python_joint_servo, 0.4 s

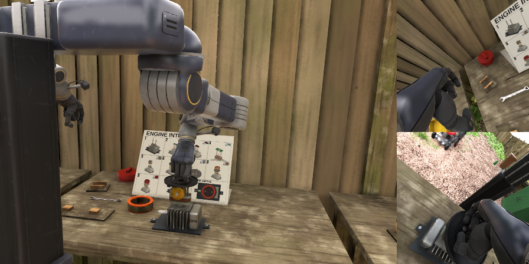R joints 1 75 -92 46 97 -111 -151, 460 -59 163, 0 0 -100, -95 -31 0, 9, tips 17 29 106, 18 65 108, 6 43 74, -10 40 66, -21 39 59. L joints 90 69 -71 111 56 -83 31, 432 427 312, 0 0 -100, -94 -34 0, 33, tips 15 -14 109, 15 -80 110, 6 -43 74, -10 -41 66, -22 -40 59. Torso joints 746. Base. Camera -460 -522 533, 89 41 -18, 43 -90 3
right.servo_j([0.025, 1.305, -1.597, 0.805, 1.701, -1.936, -2.628])
right.gripper.move(0.009)
right.move_thumb(0.017, 0.029, 0.106)
right.move_index(0.018, 0.065, 0.108)
right.move_middle(0.006, 0.043, 0.074)
right.move_ring(-0.010, 0.040, 0.066)
right.move_little(-0.021, 0.039, 0.059)
left.servo_j([1.577, 1.210, -1.248, 1.945, 0.974, -1.440, 0.545])
left.gripper.move(0.033)
left.move_thumb(0.015, -0.014, 0.109)
left.move_index(0.015, -0.080, 0.110)
left.move_middle(0.006, -0.043, 0.074)
left.move_ring(-0.010, -0.041, 0.066)
left.move_little(-0.022, -0.040, 0.059)
torso.move(0.746)
base.move(0.000, 0.000, 0.000)

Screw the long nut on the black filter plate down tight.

right.servo_j([0.026, 1.305, -1.598, 0.807, 1.700, -1.935, -2.628])
right.gripper.move(0.005)
right.move_thumb(0.017, 0.030, 0.106)
right.move_index(0.018, 0.056, 0.108)
right.move_middle(0.006, 0.044, 0.074)
left.move_ring(-0.010, -0.041, 0.067)
left.move_little(-0.021, -0.040, 0.059)
